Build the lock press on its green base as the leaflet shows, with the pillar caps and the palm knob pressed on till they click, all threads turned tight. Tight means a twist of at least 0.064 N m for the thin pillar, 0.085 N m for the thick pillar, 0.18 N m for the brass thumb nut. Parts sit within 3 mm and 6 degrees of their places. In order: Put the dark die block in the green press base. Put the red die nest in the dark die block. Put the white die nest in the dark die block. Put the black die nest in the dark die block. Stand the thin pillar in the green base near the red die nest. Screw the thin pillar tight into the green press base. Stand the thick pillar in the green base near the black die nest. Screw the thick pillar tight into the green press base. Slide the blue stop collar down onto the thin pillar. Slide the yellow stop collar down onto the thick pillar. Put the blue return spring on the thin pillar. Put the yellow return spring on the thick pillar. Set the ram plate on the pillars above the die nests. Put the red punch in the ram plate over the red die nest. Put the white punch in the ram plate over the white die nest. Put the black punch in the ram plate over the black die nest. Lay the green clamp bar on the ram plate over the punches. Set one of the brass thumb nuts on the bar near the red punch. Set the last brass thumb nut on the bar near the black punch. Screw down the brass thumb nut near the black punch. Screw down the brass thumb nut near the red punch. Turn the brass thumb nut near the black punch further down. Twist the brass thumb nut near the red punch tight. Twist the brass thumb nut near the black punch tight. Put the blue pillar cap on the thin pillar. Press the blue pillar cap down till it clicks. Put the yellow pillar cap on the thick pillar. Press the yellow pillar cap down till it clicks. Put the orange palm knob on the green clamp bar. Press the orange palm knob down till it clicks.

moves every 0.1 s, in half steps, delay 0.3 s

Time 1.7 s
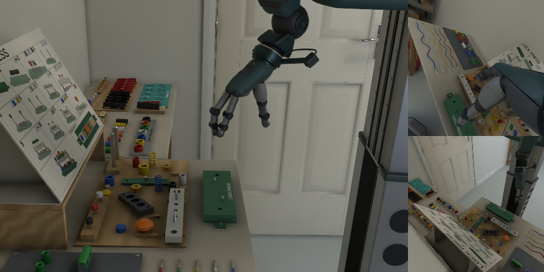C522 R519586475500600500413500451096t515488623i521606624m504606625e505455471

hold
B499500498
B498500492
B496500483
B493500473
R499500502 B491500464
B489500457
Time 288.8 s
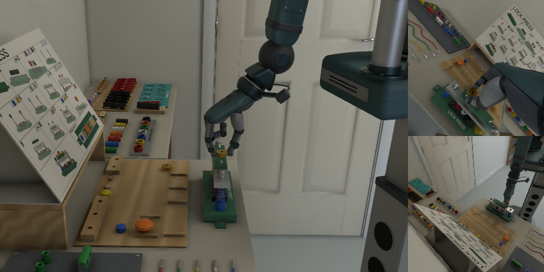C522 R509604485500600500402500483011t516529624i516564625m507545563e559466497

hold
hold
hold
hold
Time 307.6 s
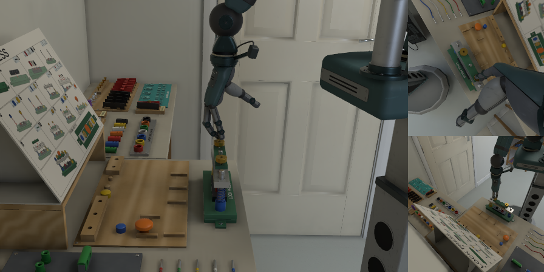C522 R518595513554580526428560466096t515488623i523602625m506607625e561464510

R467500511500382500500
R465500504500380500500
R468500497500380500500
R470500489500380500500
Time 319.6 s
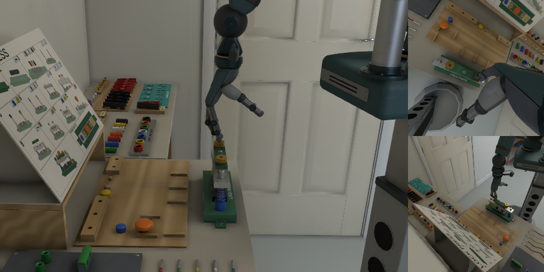C522 R519596506559580488422560516096t515488623i523604625m506607625e561463510

R483500528500384500500
R478500525500384500500
R472500519500382500500
R469500512500382500500
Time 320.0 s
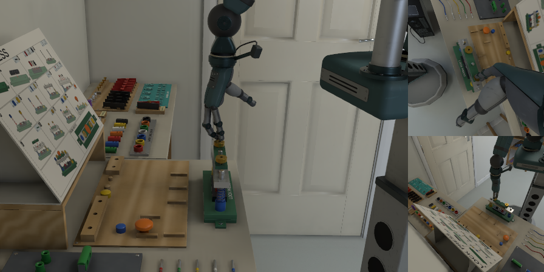C522 R517596515548580536435560453096t515488623i523604625m506607625e560465510

R467500505500382500500
R468500497500380500500
R467500490500380500500
R470498483500380500500
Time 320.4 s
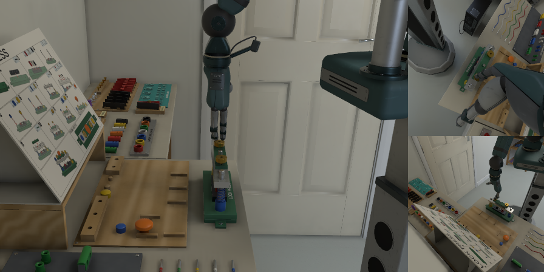C522 R510596519511580559485560422096t515488623i523604625m506607625e559466510

R473500478500380500500
R481504472500380500500
R488508476500408500500
R500508500500496500500
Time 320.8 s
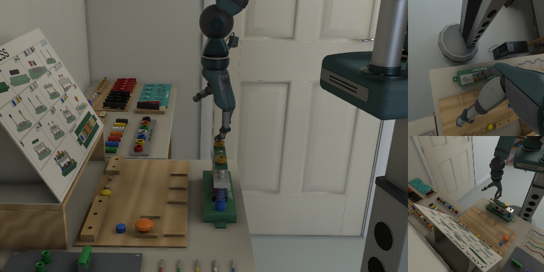C522 R501596516457580542557560444096t515488623i523604625m506607625e558466508

R510506522500578500500
R519504528500614500500
R524504526499622502500m501501500
R529504521499624502500m502501501
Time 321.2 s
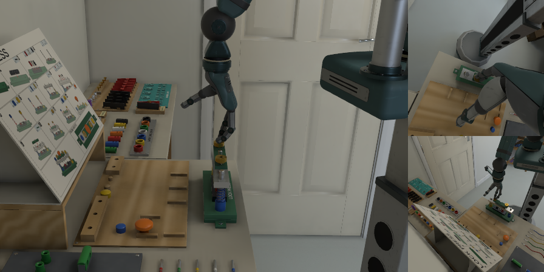C522 R499597513446580526572560466096t515488623i523604625m505605625e558467507

R533506516500624500500m502501501
R533506508500622500500
R535506500500622500500
R533506493500622500500m501502501
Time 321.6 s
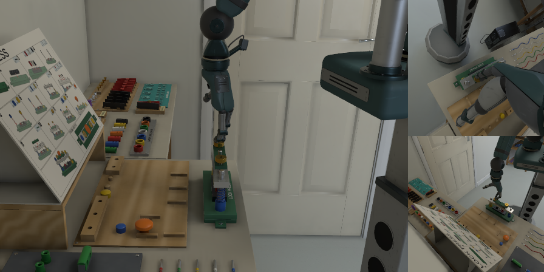C522 R506597518484580558521560423096t515488623i523604625m506606625e557467508

R531504486500620500500m500503501
R527504479500620500500
R524506476499620498500
R517506472499618498500
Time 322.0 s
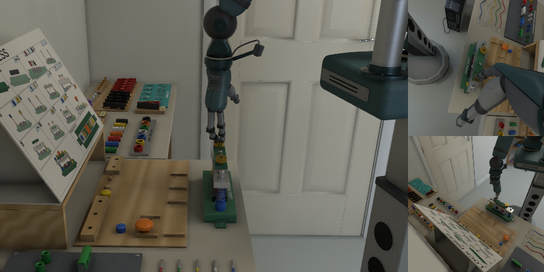C522 R514597517533580550454560434096t515488623i523604625m507605625e558466510

R511506470499618498500m500504500
R503506468499616498500
R497506468499614496500
R492506471499614496500m500505499
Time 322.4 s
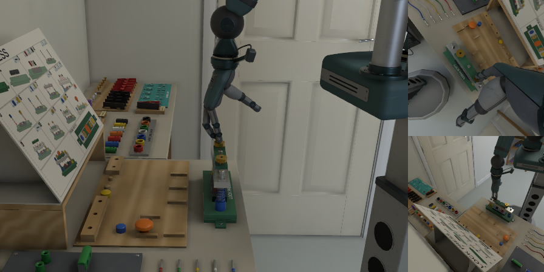C522 R518597510558581508420559490096t515488623i523604625m507605626e560465510

R485506473499614498500
R480506477499614498500
R476506483499614498500m501505499
R472506488499614498500
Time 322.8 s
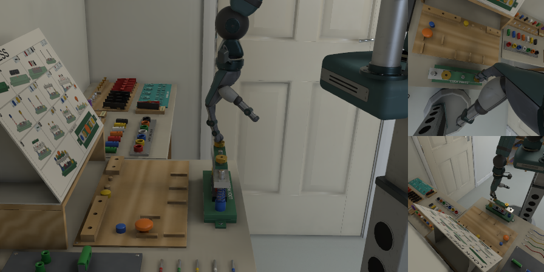C522 R516597502545580462438559551096t515488623i523604625m506605626e561464509

R469506493499614498500
R468506501499614498500
R469508507500616500500
R471508514500616500500
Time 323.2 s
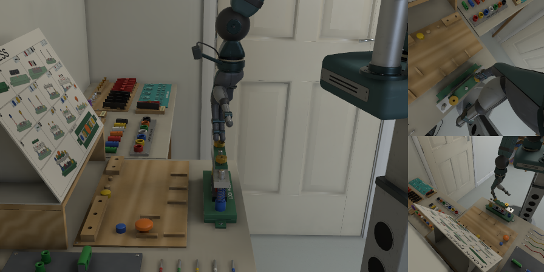C522 R509597498504580440494560580096t515488623i523604625m506607625e561464507

R473506519500618500500
R478502525500618500500m500504500
R484502525499604502500
R491502516499564502500m500502501
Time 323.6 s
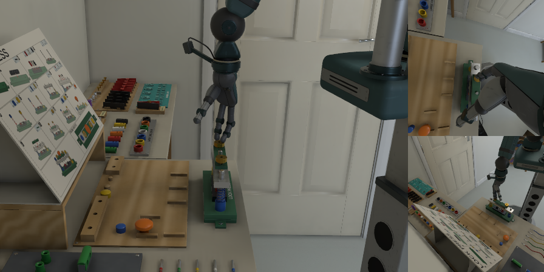C522 R501597501459580456555560558096t515488623i523604625m507607625e560465506

hold
hold
Rm500500501
R499504498499498502500
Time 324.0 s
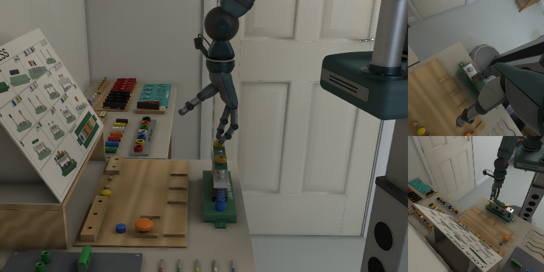C522 R498597506442581486578559518096t515488623i523604625m507609625e559466506

R501496490499476502500m499500500
R504488478499446504500
R512486466499416502500m499499499
R520488460499396502500
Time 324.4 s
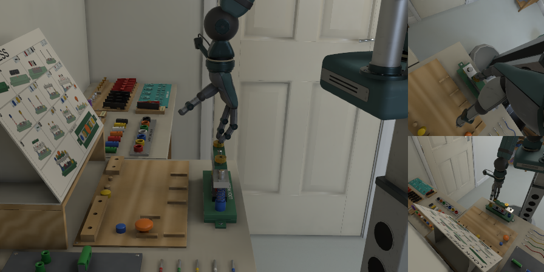C522 R498596506443581485578559520096t515488623i523604625m507608626e559466506

R525494464500386500500m500499500
R529498467500382500500
R531500474500382500500
R535500481500382500500
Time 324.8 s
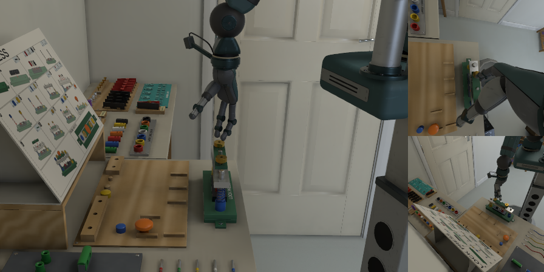C522 R502594497463580453550560562096t515488623i523604625m506607625e561463505

R534500489500382500500
R533500495500382500500
R529500500500382500500
R526500505500382500500
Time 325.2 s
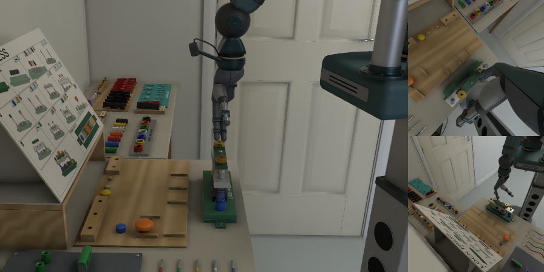C522 R510594492511580441485560578096t515488623i523604625m506607625e563462504

R519500512500382500500
R514500517500382500500
R505500518500384500500
R499500516500384500500
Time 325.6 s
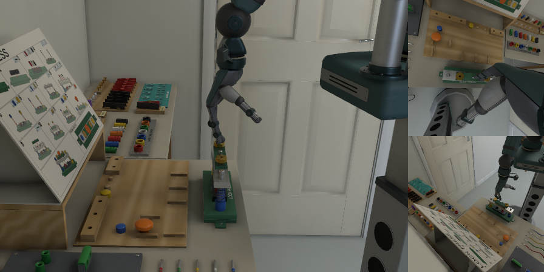C522 R518594493552580470431560540096t515488623i523604625m506607625e563462504

R491500516500382500500
R485500514500382500500
R480500511500382500500
R474500505500382500500
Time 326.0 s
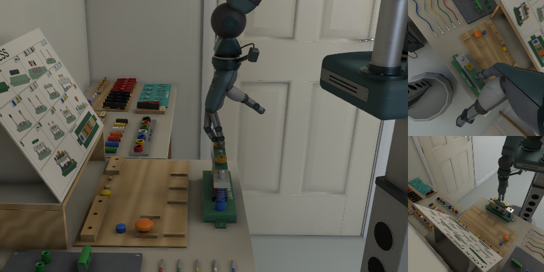C522 R519594498559580514422560482096t515488623i523604625m506607625e562463504

R470500497500382500500
R467500492500382500500
R467500486500382500500
R469500478500382500500
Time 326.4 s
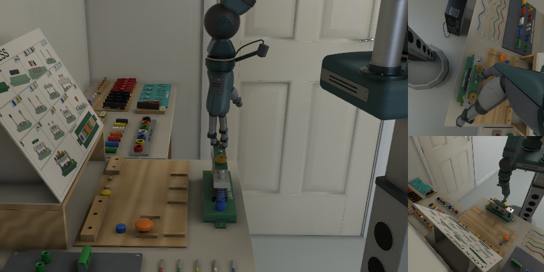C522 R513594502522580556471560426096t515488623i523604625m506607625e560465502

R471498471500384500500
R475500465500382500500
R478502460500382500500
R484506456500384500500
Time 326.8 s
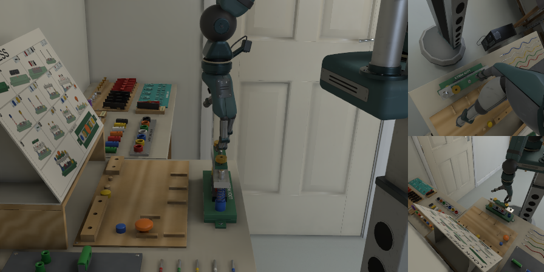C522 R504594498472580553537560429096t515488623i523604625m506607625e559466499

R491508460500400500500
R497512468500426500500
R502510494500496500500
R505508518500570500500
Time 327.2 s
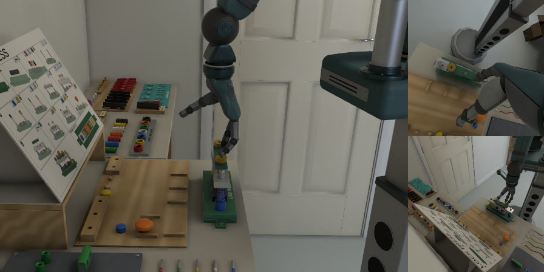C522 R498595488442580514578560481096t515488623i523604625m506607625e559466495

R510506530499612502500
R516506532499622502500
R521506529500624500500m501503500
R526506524500624500500m501503500
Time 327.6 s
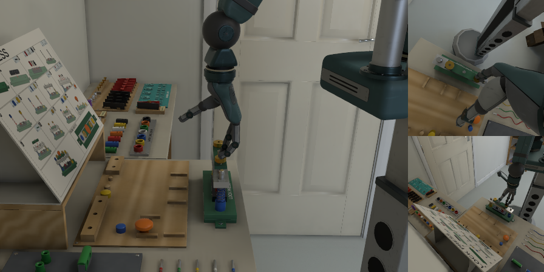C522 R499596488444580521575560472096t515488623i523604625m506604625e559467494

R530506517500622500500m501503500
R534506512500622500500m501503500
R534506504500622500500m501503500
R535506496500622500500
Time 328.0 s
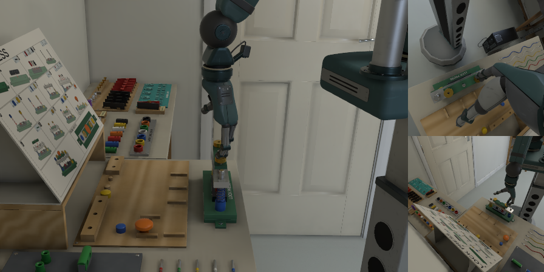C522 R505596494480580557526560425096t515488623i523604625m506605625e558468495

R533506489500620500500
R530506484501620498500
R523506478499618498500
R519506472499616498500
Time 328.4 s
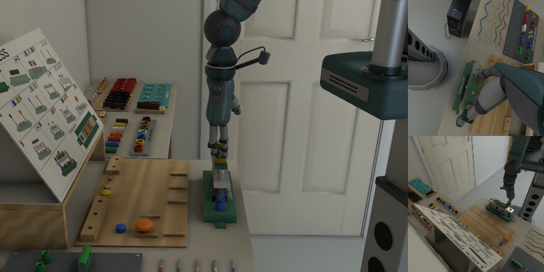C522 R513596494524580555467560427096t515488623i523604625m507606625e559466497

R513506470499616496500m501504500
R507504469499616496500m501504500
R499506468499616496500m501504501
R493506469499614498500m501504501
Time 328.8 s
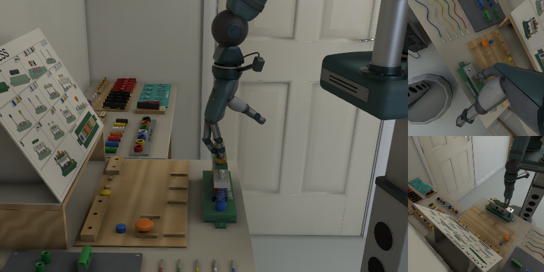C522 R519596486558581512421559484096t515488623i523604625m506605625e561465498

R487506473499614498500
R482506476499612496500
R477508479499614496500
R473508484501614498500
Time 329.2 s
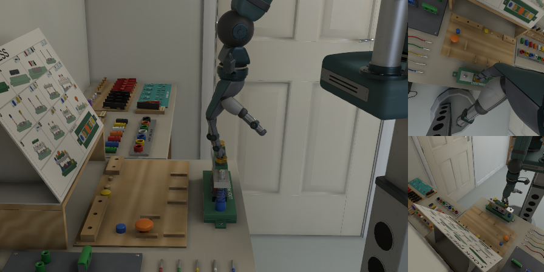C522 R517596478548581465434559546096t515488623i523604625m506606626e562464497

R471508492501614498500
R468508497500614500500
R467508505500616500500
R470508510500618500500m501504499
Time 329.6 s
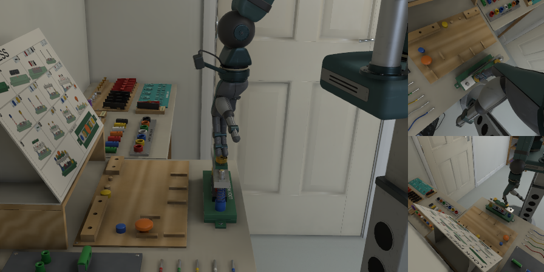C522 R510596474508580440488560579096t515488623i523604625m507606626e562464495

R472506517499618502500
R475504520499614502500m500505499
R485502516499578502500
hold
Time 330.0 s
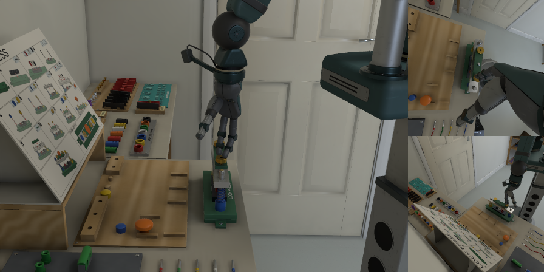C522 R502596476463580453551560562096t515488623i523604625m508606625e561465493

Rm499502500
hold
Rm499501500
hold
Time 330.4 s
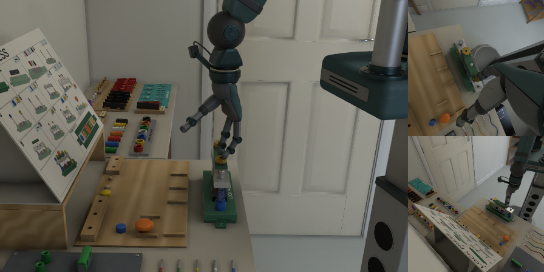C522 R499596480447580474572559535096t515488623i523604625m507608625e560466493

R499502498499492502500
R506500487499452502500m499500500
R514496479499410502500m499500500
R525496478499390502500m499500500
R530496484499386502500m500499500
R532500491500386500500
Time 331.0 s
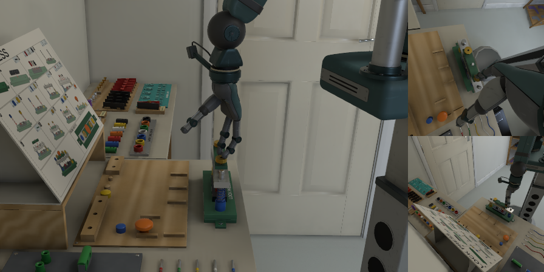C522 R500596479451580466567560545096t515488623i523604625m507608625e560466493

R530500496500386500500
R532500503500388500500m500499500
R533500510500390500500
R529500515500390500500
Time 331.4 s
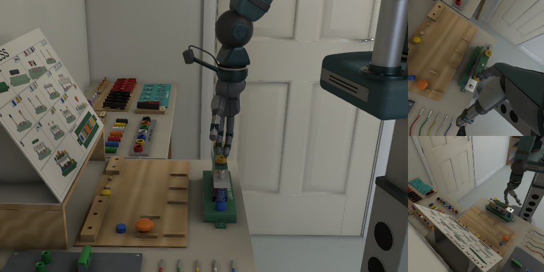C522 R507595474491580441513560579096t515488623i523604625m506607625e562464494

R525500520500388500500
R520500525500388500500
R514500529500388500500
R507500531500388500500
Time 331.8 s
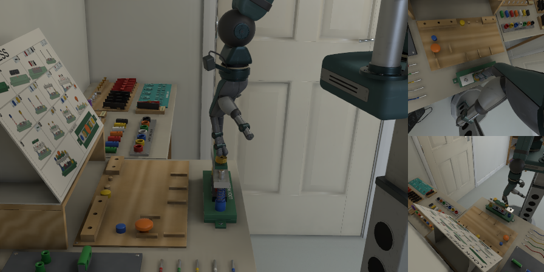C522 R515595476537580452452560563096t515488623i523604625m506607625e562464496

R503500532500388500500
R497500532500388500500
R491500531500386500500
R481500528500386500500
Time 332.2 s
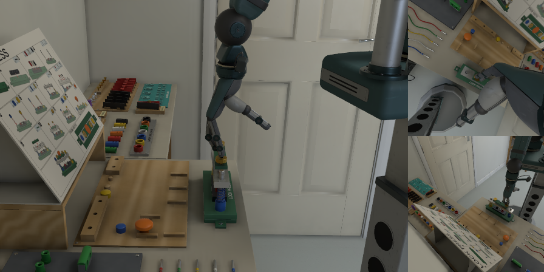C522 R519595483560580494420560508096t515488623i523604625m506607625e562464497

R476498524500384500500
R473500519500382500500
R469500512500382500500
R467500505500382500500
